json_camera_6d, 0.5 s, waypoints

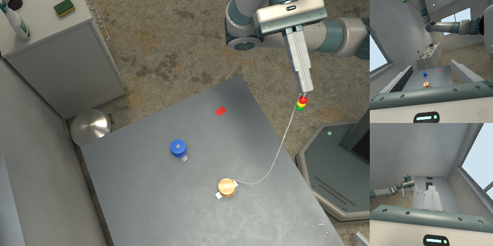R 239 -73 739, 24 97 4, -97 24 1, 0. L 511 262 996, -61 -66 45, 79 -52 31, 128. Camera 2305, -11 -41 -91
{"right": {"position": [0.239, -0.073, 0.739], "rotation": [-0.005, 0.040, -0.999, -0.970, 0.243, 0.014], "gripper": 0.000}, "left": {"position": [0.511, 0.262, 0.996], "rotation": [-0.026, -0.545, -0.838, 0.793, -0.522, 0.315], "gripper": 0.128}}

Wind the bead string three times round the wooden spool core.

{"right": {"position": [0.184, 0.015, 0.662], "rotation": [-0.030, 0.001, -1.000, -0.981, 0.191, 0.029], "gripper": 0.000}, "left": {"position": [0.511, 0.263, 0.996], "rotation": [-0.025, -0.545, -0.838, 0.793, -0.522, 0.315], "gripper": 0.128}}
